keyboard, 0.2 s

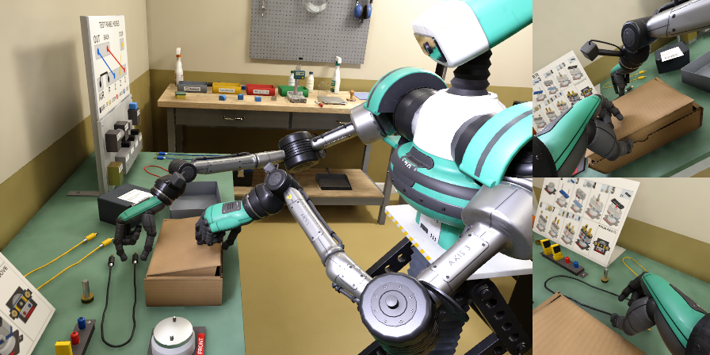R -267 514 744, 4 90 -42, -96 -8 -27, 14, tips 15 26 124, 15 68 125, 7 43 74, -10 40 66, -21 39 59. L -88 474 751, -22 96 18, 98 20 9, 24, tips 15 -21 124, 15 -76 125, 6 -44 70, -10 -40 63, -21 -40 57. Base. Camera 570, 2 38 92, 100 -6 0

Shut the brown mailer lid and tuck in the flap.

L> f2 l2 z2 thumb 0 3 0 index 0 -3 0
